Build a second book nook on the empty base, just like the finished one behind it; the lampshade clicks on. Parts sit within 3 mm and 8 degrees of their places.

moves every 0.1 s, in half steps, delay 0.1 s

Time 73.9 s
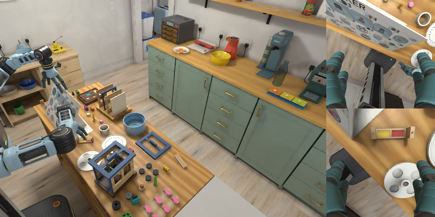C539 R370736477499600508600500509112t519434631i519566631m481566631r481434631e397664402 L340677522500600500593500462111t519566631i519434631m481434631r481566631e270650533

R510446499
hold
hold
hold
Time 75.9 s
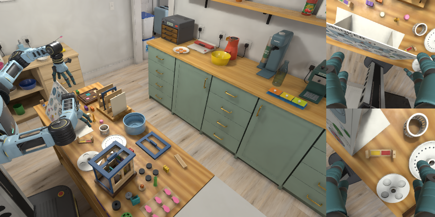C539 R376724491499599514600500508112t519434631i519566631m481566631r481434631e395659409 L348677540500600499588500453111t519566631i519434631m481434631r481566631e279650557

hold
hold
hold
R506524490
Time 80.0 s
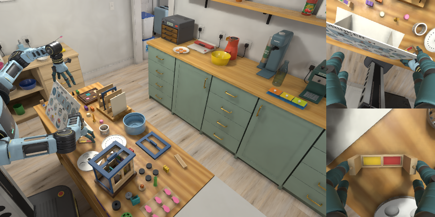C539 R376760490499599514600500508100t519445630i519562630m481566631r481434631e392677413 L348677539500600500588500453111t519566631i519434631m481434631r481566631e279650557

R508426491497520503500
R517396483498540506500
R531380477496562507500
R545378473495582509500
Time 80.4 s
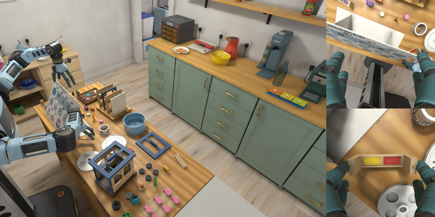C539 R378748489499599513600502494100t519445630i519562630m481566631r481434631e393673411 L348677539500600500588500453111t519566631i519434631m481434631r481566631e279650557

R555384471492596509500
R562392472492602509500
R568394474493606508500e507446474
R575394478493606508500e503448481
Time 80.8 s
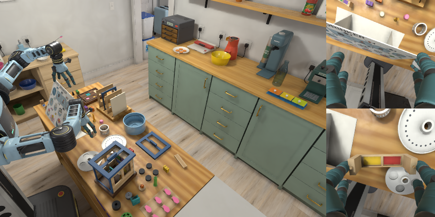C539 R387729485500599510583506444100t519445630i519562630m481566631r481434631e396664405 L348677539500600500588500453111t519566631i519434631m481434631r481566631e279650557

R579392479493606505500e499446486
R581394480493604505500e495450496
R585394479495604503500
R589392480495606503500
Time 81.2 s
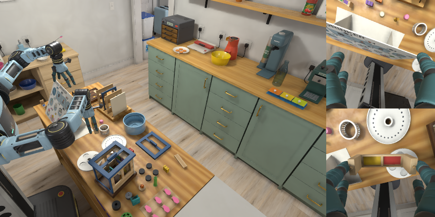C539 R400712482501600506535505407100t519446630i519562630m481566631r481434631e397655402 L348677539500600500588500453111t519566631i519434631m481434631r481566631e279650557

R592392477496604502500
R592394477494602500500
R582406479496590499500
R568426483496572499500
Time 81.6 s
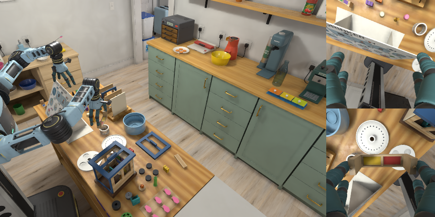C539 R415694478502600502476503403100t519446630i519562630m481566631r481434631e395647402 L348677539500600500588500453111t519566631i519434631m481434631r481566631e279650557

R546450490498548499500
R525474493
hold
hold
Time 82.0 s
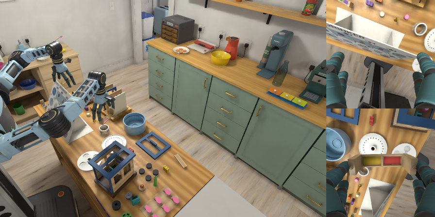C539 R423686477502600501451502413100t519446630i519562630m481566631r481434631e393643406 L348677539500600500588500453111t519566631i519434631m481434631r481566631e279650557

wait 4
R498500496
hold
hold
R498500496
B498503499
B495508496
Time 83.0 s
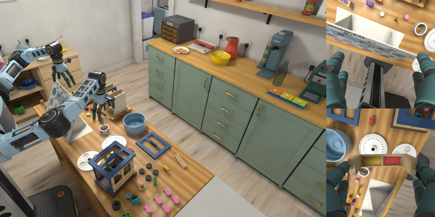C539 R423686477503600501451502413100t519446630i519562630m481566631r481434631e393643406 L348677539500600500588500453111t519566631i519434631m481434631r481566631e279650557

B492514492
B489519489
B485525487
B482531485
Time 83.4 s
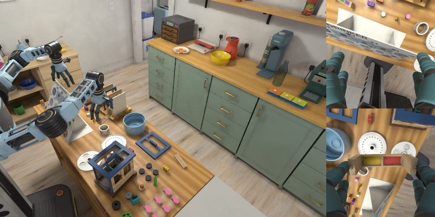C539 R420686477503600501449502414100t519446630i519562630m481566631r481434631e387643407 L345677540500600500587500452111t519566631i519434631m481434631r481566631e277650560

B479536482
B476541479
B474545476
B472549474
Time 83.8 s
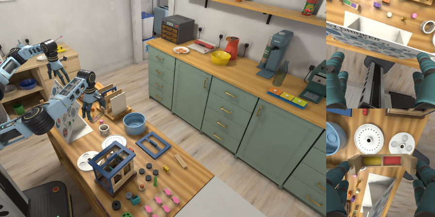C539 R406686480503600501444502417100t519446630i519562630m481566631r481434631e367643413 L335677548500600500584500446111t519566631i519434631m481434631r481566631e267650573

B470553473
R498500499 B467556471
B466559469
B465562468
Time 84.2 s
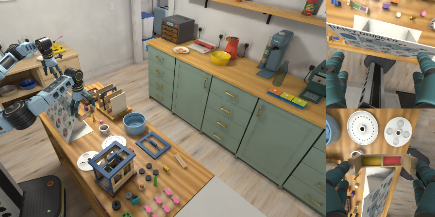C539 R390686484503600500438502421100t519446630i519562630m481566631r481434631e349643419 L325677557500600500580500441111t519566631i519434631m481434631r481566631e259650585

B464564468
B463565467
B463565466
B463565466
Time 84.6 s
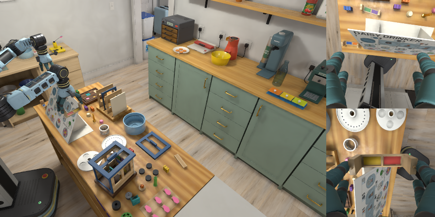C539 R370686491503600500431502427100t519446630i519562630m481566631r481434631e323643430 L311677570500600500574500433111t519566631i519434631m481434631r481566631e249650604

B463565466
B463565466
B464564467
B465561469
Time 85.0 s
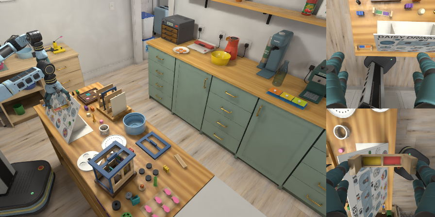C539 R349686500503600500424502435100t519446630i519562630m481566631r481434631e296643444 L299677584500600500567500426111t519566631i519434631m481434631r481566631e241650625

B467559470
B468556471
B470553472
B472548475
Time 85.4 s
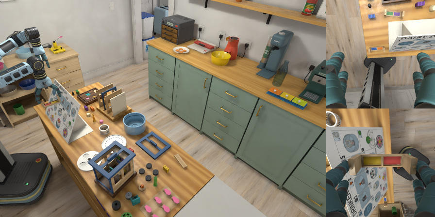C539 R330686512503600499418502443100t519446630i519562630m481566631r481434631e269643463 L288677601500600500560500420111t519566631i519434631m481434631r481566631e234650649

B474544477
B477540479
B480535482
B483530485
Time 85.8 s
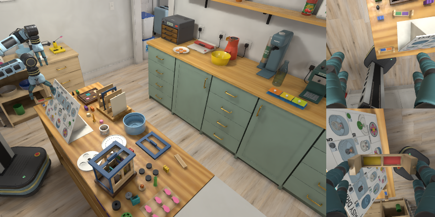C539 R319686520503600499415502448100t519446630i519562630m481566631r481434631e258643473 L283677611500600500555500416111t519566631i519434631m481434631r481566631e232650659

B485524487
B488519490
B492513493
B496508496
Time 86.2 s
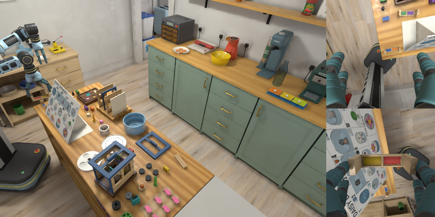C539 R311686526503600499413502451100t519446630i519562630m481566631r481434631e248643482 L279677618500600500551500414111t519566631i519434631m481434631r481566631e230650669

hold
B500503498
B500505497
B500509494
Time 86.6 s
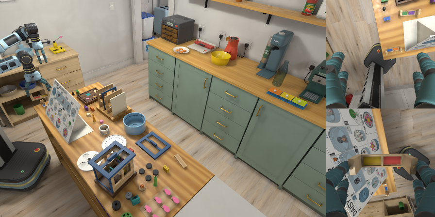C539 R311686526503600499412502452100t519446630i519562630m481566631r481434631e247643482 L279677619500600500551500414111t519566631i519434631m481434631r481566631e230650670

B500513492
B500517490
B499521489
B499524487
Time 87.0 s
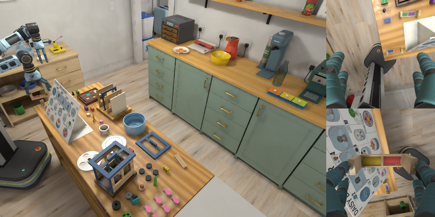C539 R310686528503600499411502454100t519446630i519562630m481566631r481434631e246643486 L281676621500600500549500413111t519566631i519434631m481434631r481566631e233650674

B500527484
B500529482
B500532480
B500536479
